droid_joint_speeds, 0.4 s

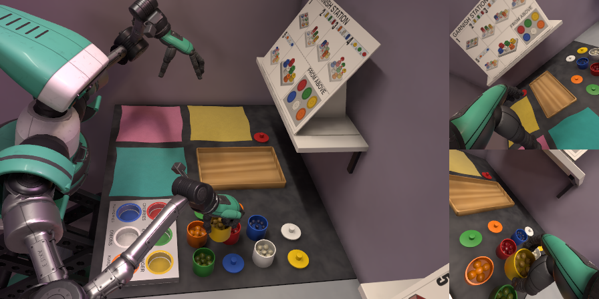R joints 87 70 -64 122 -108 68 -151, 518 -200 911, 1 0 -100, 92 40 1, 53, tips 15 11 124, 24 80 125, 6 80 125, -10 42 56, -22 42 51. L joints 113 57 -46 122 87 -115 59, 417 202 1138, 0 0 -100, -100 -1 0, 96, tips 15 12 123, 21 -106 124, 4 -106 125, -13 -107 122, -28 -104 102. Torso joints 158. Base. Camera 381 -820 1694, 15 76 -64, 99 -12 10

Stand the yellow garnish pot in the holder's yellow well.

[-0.05, 0.19, 0.02, 0.10, 0.10, -0.07, -0.11, 0.60, 0.000, 0.000, 0.000, 0.000, 0.000, 0.000, 0.000, 0.000, 0.000, 0.000, 0.000, 0.000, 0.000, 0.000, 0.000, 0.00, 0.00, 0.00, 0.00, 0.00, 0.00, 0.00, 0.00, 0.000, 0.000, 0.000, 0.000, 0.000, 0.000, 0.000, 0.000, 0.000, 0.000, 0.000, 0.000, 0.000, 0.000, 0.000, 0.000, 0.000, 0.000, 0.000]
